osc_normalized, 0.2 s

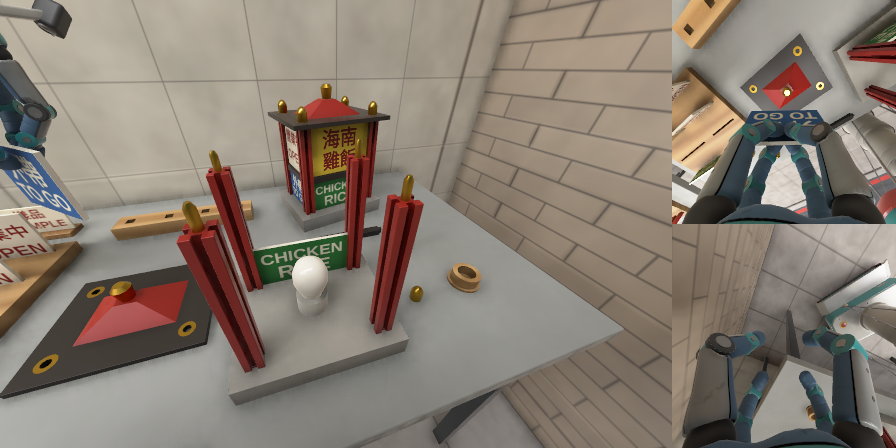R 388 -418 130, 1 0 -100, -19 98 0, 55, tips 0 -34 123, 34 0 123, 0 34 123, -34 0 123. L 286 372 241, -1 -1 -100, 62 -78 0, 6, tips 0 10 123, 10 0 123, 0 -9 123, -9 0 123. Base. Head 15 35. Camera 162 23 307, 79 21 -57, 26 -97 0

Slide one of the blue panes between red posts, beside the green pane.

[0.000, 0.000, 0.000, 0.000, 0.000, 0.000, 0.13, 0.000, 0.000, 0.000, 0.000, 0.000, 0.000, 0.000, 0.000, 0.000, 0.000, 0.000, 0.000, 0.118, -0.222, 0.147, 0.004, 0.000, -0.182, 1.00, 0.000, 0.000, 0.000, 0.000, 0.000, 0.000, 0.000, 0.000, 0.000, 0.000, 0.000, 0.000, 0.000, 0.000, 0.000, 0.000, 0.000]
